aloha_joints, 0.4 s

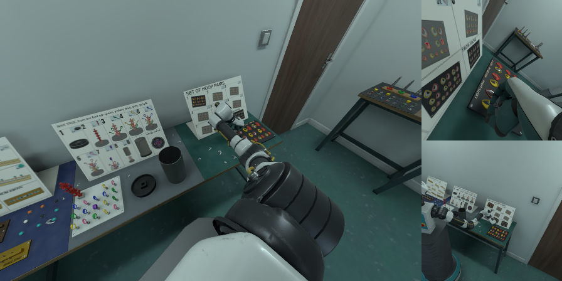R joints 20 42 64 2 -93 95, 368 -658 41, 0 1 -100, -38 -93 -1, 0, tips 18 36 106, 19 54 108, 7 45 66, -10 42 58, -22 41 53. Torso joints 411. Base. Head -48 47. Camera 48 -66 663, 45 -51 -74, -75 -66 0
[0.344, 0.725, 1.122, 0.040, -1.623, 1.650, 0.00, 0.018, 0.036, 0.106, 0.019, 0.054, 0.108, 0.007, 0.045, 0.066, -0.010, 0.042, 0.058, -0.022, 0.041, 0.053, 0.411, 0.000, 0.000, 0.000, -0.846, 0.819]

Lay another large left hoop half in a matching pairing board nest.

[0.407, 0.696, 1.006, -0.014, -1.580, 1.663, 0.00, 0.019, 0.039, 0.105, 0.020, 0.051, 0.106, 0.007, 0.045, 0.066, -0.010, 0.042, 0.059, -0.022, 0.041, 0.053, 0.411, 0.000, 0.000, 0.000, -0.845, 0.819]
